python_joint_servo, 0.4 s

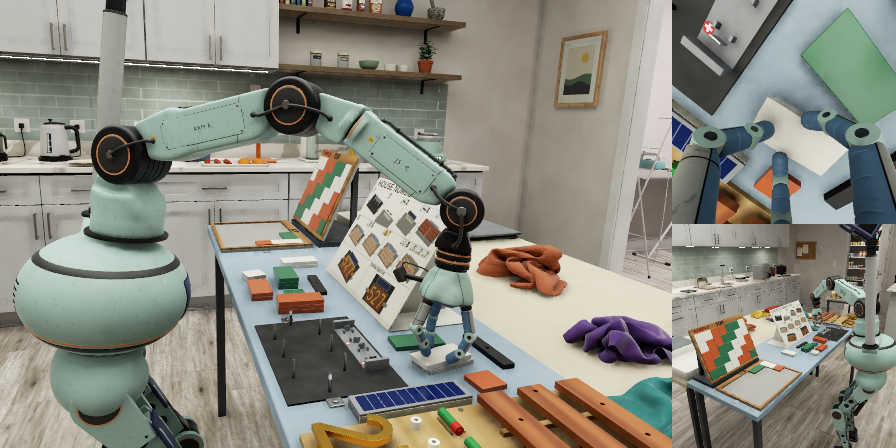R joints 42 63 56 -2 62 -46, 440 -452 832, -15 -2 -99, 98 9 -15, 37, tips 0 -19 144, 28 11 146, -28 11 146. Torso joints 290. Base. Camera -69 -1125 1232, 41 89 -21, 91 -41 3
arm.servo_j([0.730, 1.096, 0.978, -0.033, 1.077, -0.808])
arm.gripper.move(0.037)
arm.move_thumb(0.000, -0.019, 0.144)
arm.move_index(0.028, 0.011, 0.146)
arm.move_middle(-0.028, 0.011, 0.146)
torso.move(0.290)
base.move(0.000, 0.000, 0.000)

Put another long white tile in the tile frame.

arm.servo_j([0.717, 0.961, 1.133, -0.032, 1.057, -0.786])
arm.gripper.move(0.020)
arm.move_thumb(0.000, -0.016, 0.143)
arm.move_index(0.011, 0.006, 0.140)
arm.move_middle(-0.011, 0.006, 0.140)
